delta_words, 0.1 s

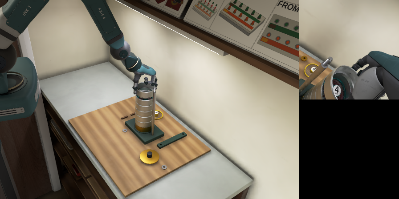R 6 685 1059, 0 100 0, 91 0 41, 52, tips 15 1 125, 16 91 126, 7 45 64. Base. Camera 928, 2 57 82, 100 -3 0

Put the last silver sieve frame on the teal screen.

R down 7 tipaway 0 close 15t501526499i502474499m500500500 B500500500
